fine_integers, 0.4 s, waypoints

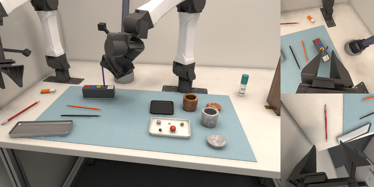R 354 -317 109, 29 16 -94, -3 99 16, 75. L 198 -11 159, -35 -64 -69, -88 48 0, 29. Camera 931 293 437, -86 -20 -47, -21 98 -1
35357,-31653,10881,-124,28384,2391,7500,19835,-1117,15911,12143,-20602,5272,2896

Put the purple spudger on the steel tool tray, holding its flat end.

35357,-31655,10882,-123,28384,2390,7500,19226,-2223,14788,12092,-20522,5341,2396
